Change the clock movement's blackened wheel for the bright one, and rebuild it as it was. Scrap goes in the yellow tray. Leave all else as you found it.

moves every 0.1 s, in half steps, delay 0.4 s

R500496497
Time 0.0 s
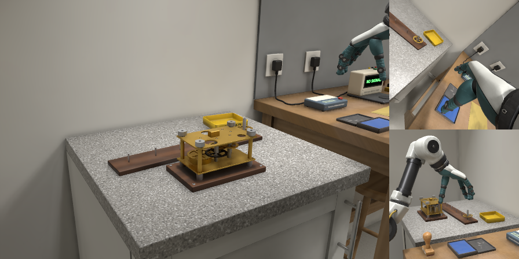C519 R615545485500600500437500578096t515488623i521606624m504606625r487607622l472604602e657560428

hold
Ri501500500r500489501l500498501
Ri502500500m501500500r500458494l502476507
Ri502500500m502500500r502437467l506446496
Rm502500500r503449447l507439468
Rr502477457l505461455
Rl501489465
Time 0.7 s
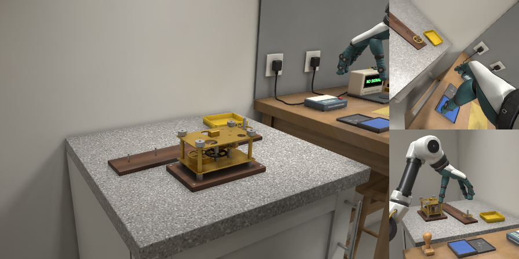C519 R615545485500600500437500578096t515488623i522605624m504606625r487590622l472598605e657560428

R498498497l500500486
Rr500500498l501500496
R498490497r500500498l501500498
R499476496r500500498l501500498e506480501
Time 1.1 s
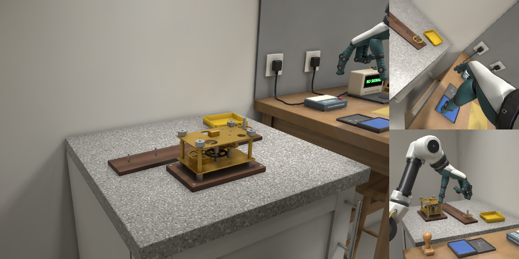C519 R615545485500600500437500578096t515488623i523606624m506606625r490539571l479538566e657560428

R499456496r500500498e504460499
R500440497r500500498l500500499e506444498
R500438497e503442500
R500446497r500501499l500501499e504448499
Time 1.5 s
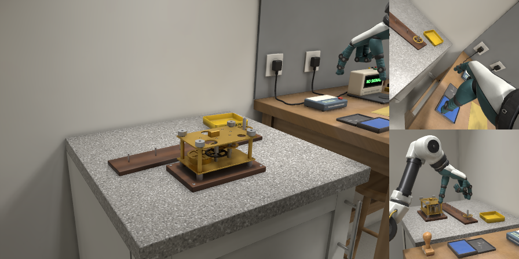C519 R615544485500600500437500578096t515488623i523606624m506606625r490539569l479538562e656559428

R498452497r500501499e506452498
R498462497e510458493
R498478497e511472492
hold
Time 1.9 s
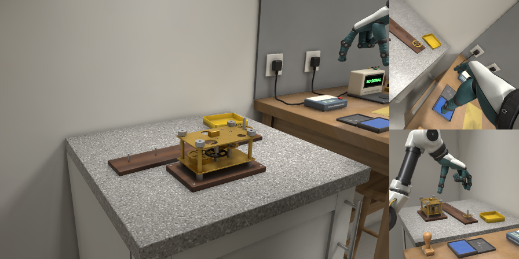C519 R615533485500600500437500578096t515488623i523606624m506606625r490539567l479538560e656548429

hold
hold
hold
hold
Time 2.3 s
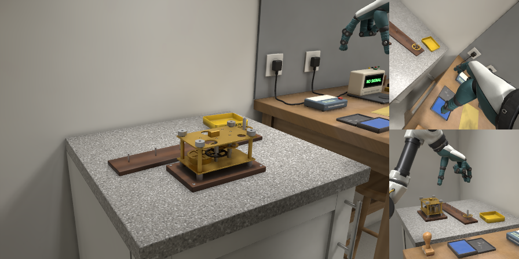C519 R615528485500600500437500578096t515488623i523606624m506606625r490540567l479539560e657542427

B500502501
B501508506
B502519514
R494494495 B504532523
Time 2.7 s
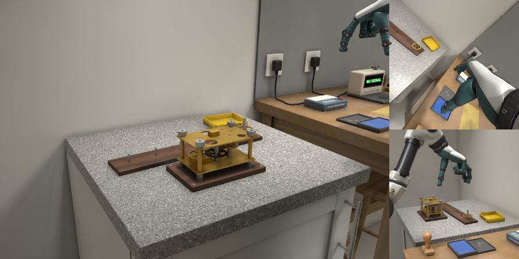C519 R615529485500600500437500578096t515488623i523606624m506606625r490540567l479539560e656543427

B505544530
B505553537
B505560542
B505565545
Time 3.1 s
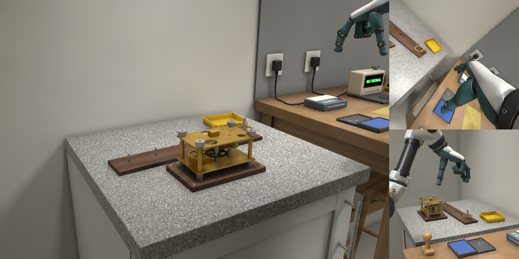C519 R606529481499600499434500575096t515488623i523606624m506606625r490540567l479539560e647543423

B506568547
B506569549
B505567548
B505563545
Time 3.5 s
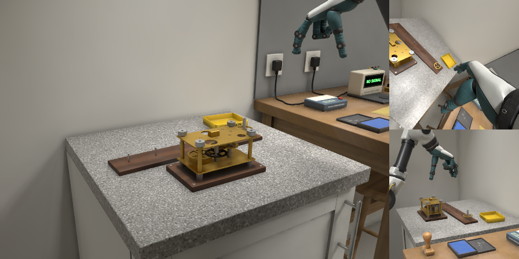C519 R568528461500600500426500567096t515488623i523606624m506606625r490540567l479539560e618543410

B505557541
B505550535
B504540528
B503528520
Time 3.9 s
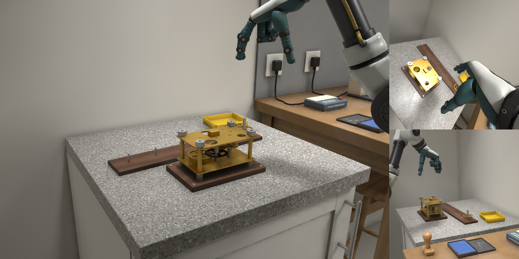C519 R531528435500600500418500557096t515488623i523606624m506606625r490540567l479539560e588543392

B502517512
hold
hold
hold
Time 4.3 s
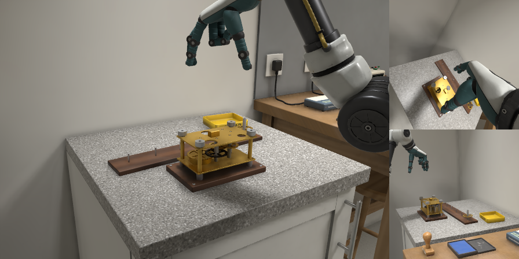C519 R509528415500600500413500549096t515488623i523606624m506606625r490540567l479539560e570543378

hold
hold
hold
hold
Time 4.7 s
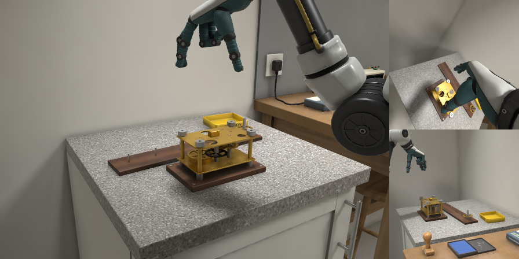C519 R508528415500600500413500549096t515488623i523606624m506606625r490540567l479539560e569543376

hold
hold
hold
hold
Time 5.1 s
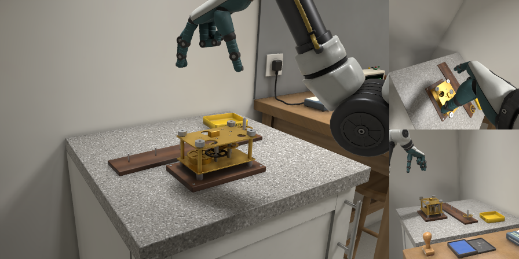C519 R507528414500600500413500549096t515488623i523606624m506606625r490540567l479539560e568543376

hold
R500498497
R500502503501500502500
R501508512504500505500
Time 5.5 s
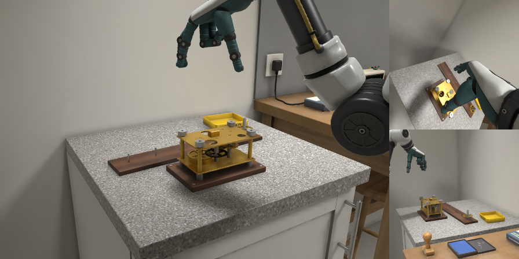C519 R508528414500600500413500549096t515488623i523606624m506606625r490540567l479539560e568543376

R501516522508500507500
R503522528509500508500
R502526533510498510500
R505530536510498513500
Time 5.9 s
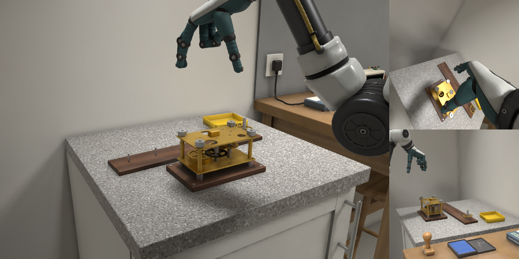C519 R508529415499600500413499549096t515488623i523606624m506606625r490540566l479539560e570543377

R509534538512496516500
R510534537512494516500
R513532535511492519500
R513528530511492519500
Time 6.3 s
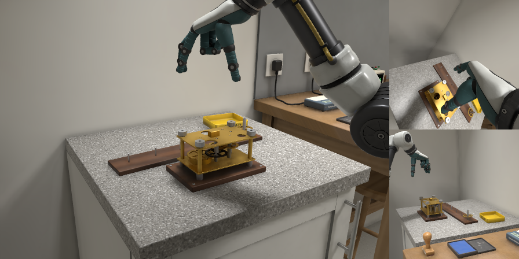C519 R508535422493600506413490548096t515488623i523606624m506606625r490540566l479539560e581545380

R515528527509492518500
R514524519509490518500
R515520514506490518500
R514514509505490516500
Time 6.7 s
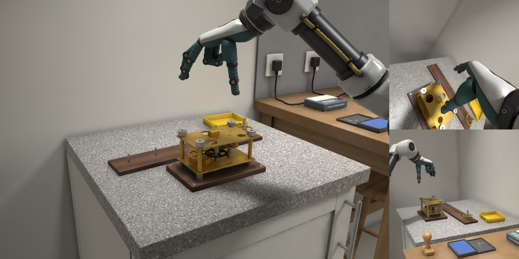C519 R510541430481597513412477542096t515488623i523606624m506606625r490540566l479539560e600544385

R512510506503490515500
R510508503502490513500
R509504498501492512500
R506502498500494507500
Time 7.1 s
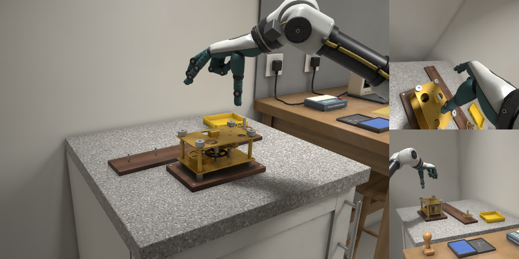C519 R512546433469594515413466536096t515488623i523606624m506606625r490540566l479539560e616539389

R503500498501496504500
R500500497500498503500
hold
hold
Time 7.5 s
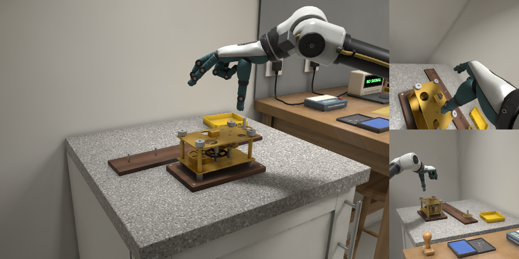C519 R514547434461591514414459530096t515488623i523606624m506606625r490540566l479539560e625533391

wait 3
R498494497
hold
hold
R498496497
hold
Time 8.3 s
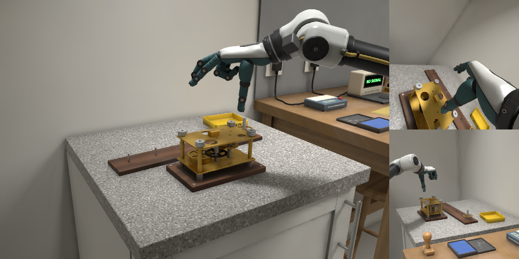C519 R514547434460591514414458530096t515488623i523606624m506606625r490540566l479539560e627532392

hold
R502504503498524494500t500510501i500486501m500489500
R507510510496552491500t500512501i500485501m500488500
R509516516492578486500t500513501i501487500m500488500
R510518520489590486500t500512500i501489500m500488500
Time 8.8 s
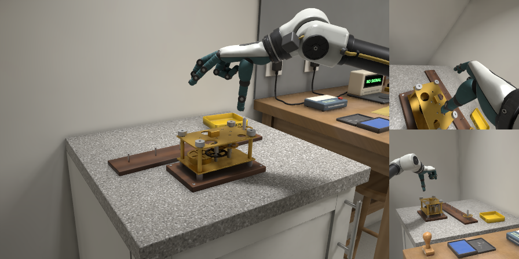C519 R514547434460591514414458530096t515488623i523606624m506606625r490540566l479539560e626532392

R509520523484596485500t500513500i500488500m500488500
R511520524483598487500t500512500i500488500m500488500
R513520525482600489500t500511500i500488500m500488500
R516520525481600491500t500510500i500488500m500488500
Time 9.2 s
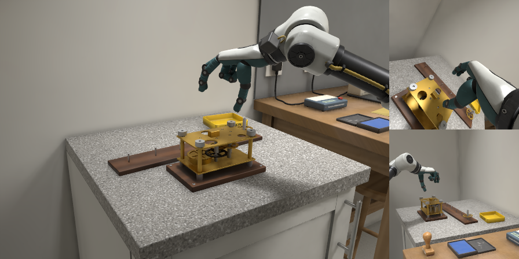C519 R516550437475594523432466565072t515503624i524588625m506591625r490540566l479539560e609549378

R516520525479598495500t500509500i500495500m500488500
R516520528479598498500t500509500i500495500m500495500
R517518527481598501500t500503500m500495500
R519516526484596505500t500504500
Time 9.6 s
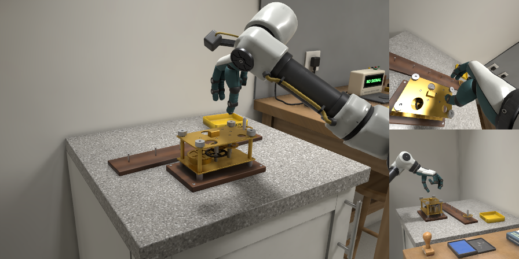C519 R519555442495598520483480596042t515517624i524572626m506575625r490540566l479539560e581552367

R519516523485586506500t500504499i500497499m500497499r500500499
R517512520488574507500t501513497i499493498m500493498r500500497l500500498
R511506512494546505500t500501500i499500500m501500500r500500499l500500499
Ri500502501m500502501r500500501l500500501
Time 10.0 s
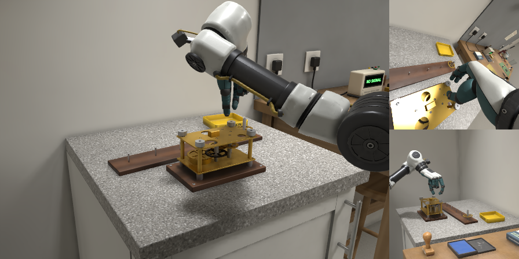C519 R522559447503600506545493589029t515524625i524567626m506568626r490540566l479539560e565544372

Rl500500501
hold
hold
hold
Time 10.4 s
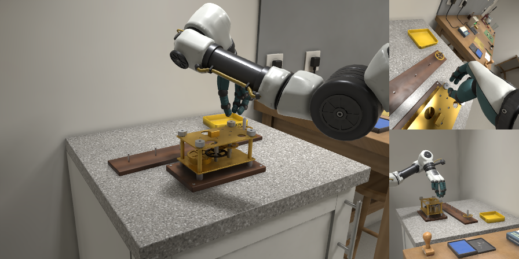C519 R525562450501600500573500568022t515529624i523565625m507566625r490540565l479539559e560537377

R500510500498500501500
R501522502
R501530504
R501528504
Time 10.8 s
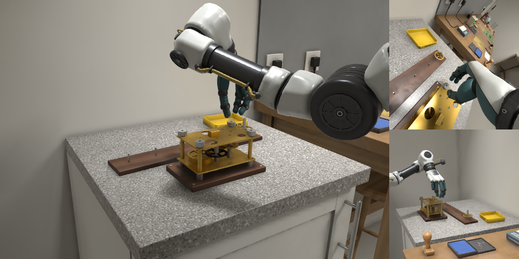C519 R525561450501600500573499569025t515527624i524566626m506567626r490540566l478539560e560537377

hold
R500506497
R500498497501502502500
hold
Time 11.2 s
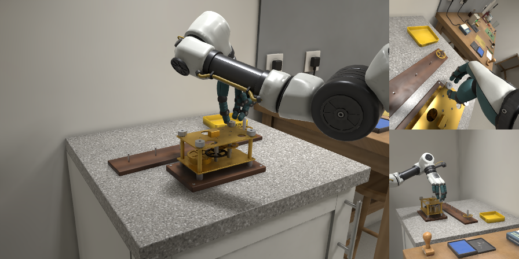C519 R524567451500600499573500569025t515527624i524566626m506567626r490540566l478539560e560537377

hold
hold
hold
hold
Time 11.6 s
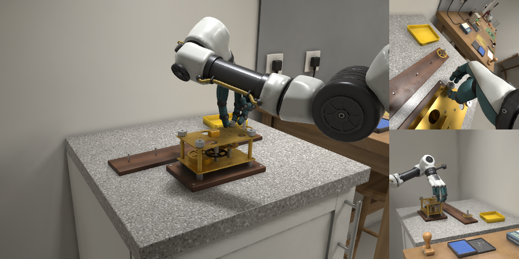C519 R524568451500600500573501568025t515527624i524566626m506567626r490540566l478539560e560538377

R502494496
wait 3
R502500496
R502502496
R500502497
hold
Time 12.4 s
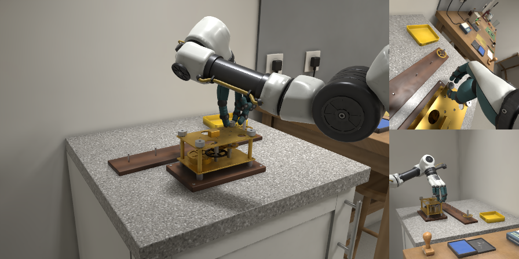C519 R525568451500600500573501568025t515527624i524566626m506567626r490540566l478539560e561538377

hold
hold
R502500496
R502504496
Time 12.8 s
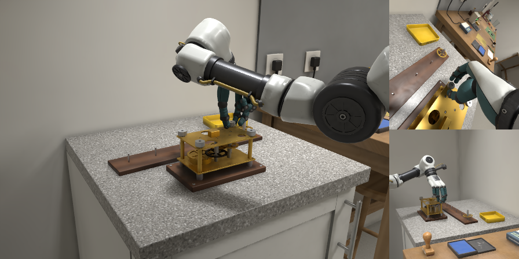C519 R525569451499600500573501568025t515527624i524566626m506567626r490540566l478539560e561538377

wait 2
R500498497t500504500i500494500m500495500
R499494498
Rt500505500i500494500m500494500
R500494497t500504500i500494500m500494500
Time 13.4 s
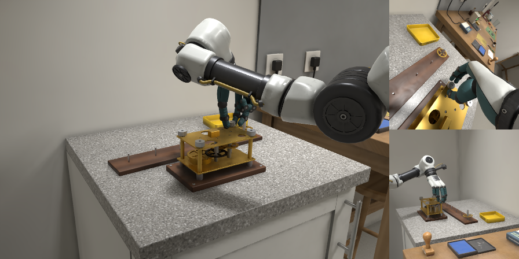C519 R525569451499600500573501568025t515527624i524566626m506567626r490540566l478539560e561538377

Rt500499500i500494500m500494500
R502494496i500499500m500494500
Rt500506499i499495499m500498499
R499496496500486500500t501516496i498491497m500496497r500500498l501500498
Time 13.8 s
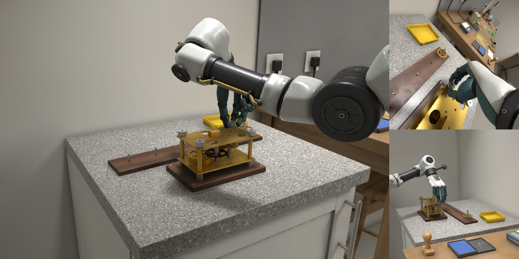C519 R524568451499600499573501568015t515530625i524560626m506560626r490540566l478539560e560538377

R499496496500464500500t502520494i498489496m500494496r500500497
R502496496500434500500t502517494r500500497l501500497
R503496498500404500500t502516495r500500497
R503496498500384500500r500500497l501500497
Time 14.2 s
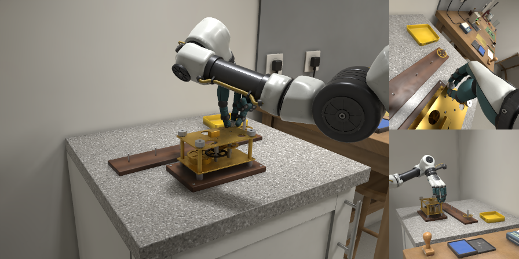C519 R524568451500600499572501570013t515531625i524559627m506558626r490540566l478539559e561538377

R503496498501374502500t502517494i497487495m499492496r500500497
R502496499501372502500t502520493i497486495r500500497l500500498
R500494497501372502500t502522492i496484494m499491496r500501497l500500498
R500494497500374500500l500501498
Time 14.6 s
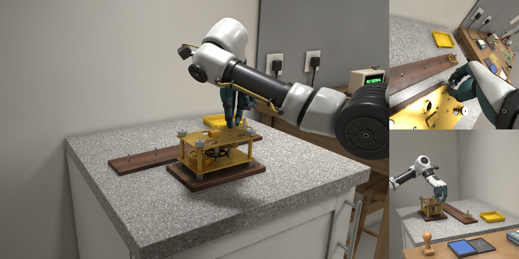C519 R525568451500600499524501597011t515533624i525559626m506557625r490540562l479539556e575546375

R502496496498376501500r500501498l500501498
R502496496498382501500r500501498
R502496496498390501500
R502496496498394501500t503520493r500501499l500501499
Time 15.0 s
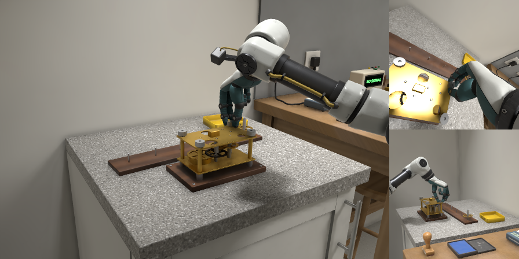C519 R525568451501600500444500583010t515534624i525560626m505556625r490540559l479540553e598545384

R502496496498398501500
R503496498497398500500
R503496498499400498500i496483493m501492496r499501499l500501499
R505496496499402498500
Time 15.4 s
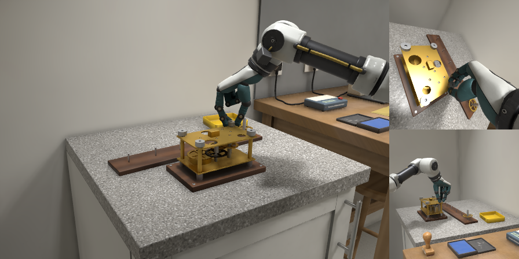C519 R524568452501600501403501523010t515534624i525560627m505557625r490541557l478541552e606534395

R505496496500406500500
R505496496497414500500
R506496495499426498500
R505496494t501510497i499491497m500496498
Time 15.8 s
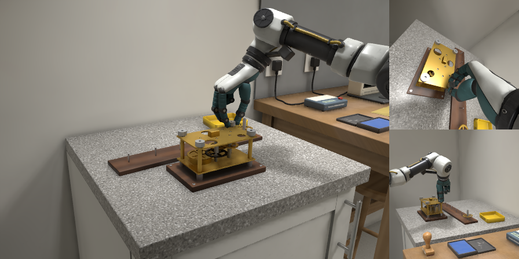C519 R524568452501600501409501459010t515534624i524560626m506557625r490542556l478542551e592528400

R506496495500504497500t499500500i500499500m500500501
R509496496499546498500t500498500i500502500m500502500
R509496496499574498500t500496500i499504500m500504500
R508496494499588498500t500494500i499506499m500507499r500499502l500499501
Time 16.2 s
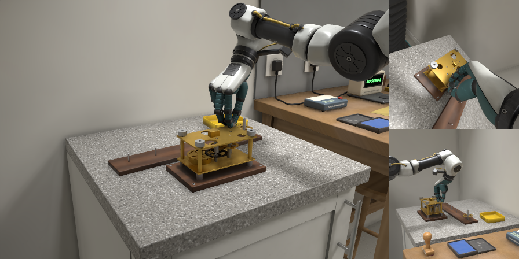C519 R524568452500600501437500422011t515533624i524561626m506557625r490542556l478542551e573517402

R504496495500594500500t500497500m500505499r500498506l501497503
R501496494498600501500i500502498m500504499r500500505l500499504
R498496494500602503500i500499499r500499503l501499503
R498496494500602503500i500498500m501500500r500500502l501499506
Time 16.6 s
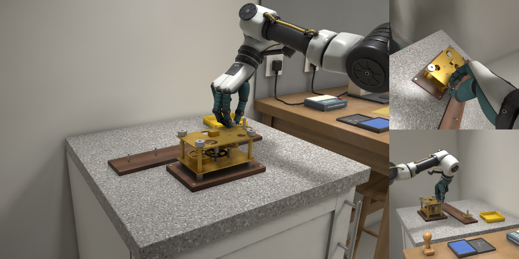C519 R525568452501600501412501452020t515529624i524566626m506563626r490542556l478542551e589526401

R498496494501602502500m500499501r500500502
R499498496500608500500r500500502
R499498496500612500500i500499500m500499500r500500502
R498498497500620500500r500500502
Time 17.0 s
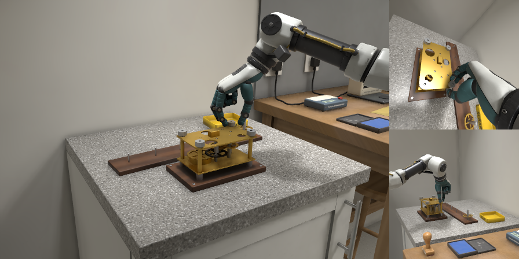C519 R525568452501600500401501515024t515528624i524567625m506567625r490541561l479539556e606533396

R498496497500624500500r500500502
R498496497500628500500
R499498496499630498500
R498500497499630498500
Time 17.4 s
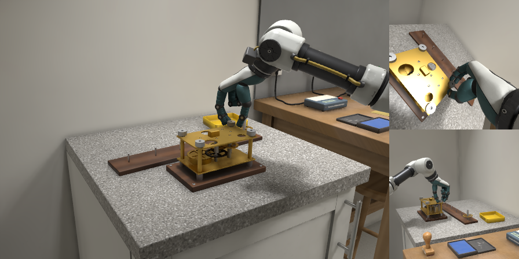C519 R525568451500600500436500577023t515528624i524566626m506566625r490541564l479539559e601543386

R498498497499628496500
R498496497499616496500t500505500i500495500m500495500
R499496496500594497500
R501496494499548498500i500494500m500495500
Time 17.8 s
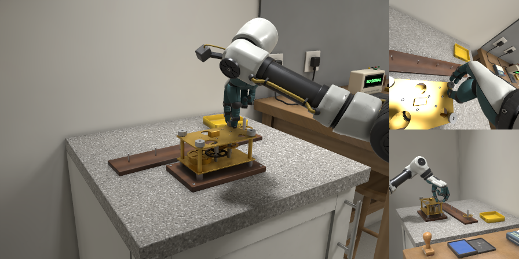C519 R525568451498600499514501599023t515528624i524565626m507565625r490541565l479539559e578547376

R502496496499496498500t500499500i500494500m500495500
R503496498499444498500i500499500m500495500
R503498498500406500500t501505499i499497499m500499500
R502496496500382500500t501516496i499494498m499497498r500500499l500501498
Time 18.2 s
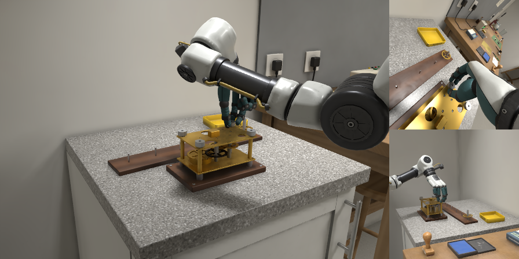C519 R524568451499600500569500573016t514531625i524561626m507561625r490541565l479539559e562539376

R502496496500374500500t502524492i498489496m499495496r500500497l501500497
R500496497500372500500t502524491i498487495m499492495l501500497
R500496497498372501500i497484494m500492496r500500497l501500497
R499494498500374503500t503521492r500500497
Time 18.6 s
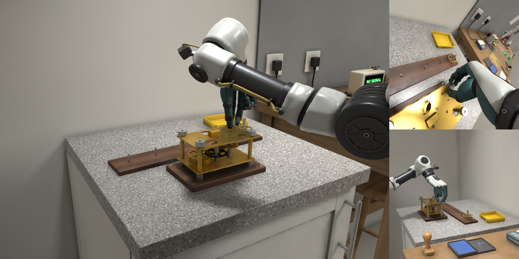C519 R525568451500600499524501597013t515531625i524561626m506558625r490541565l479539559e575546375

R499494496500376503500i497483494m500494498l500500498
R498496494498380501500r500500497l500500498
R498496494498388501500
R500496493498396501500t505519493i495482493r500501497l500501498
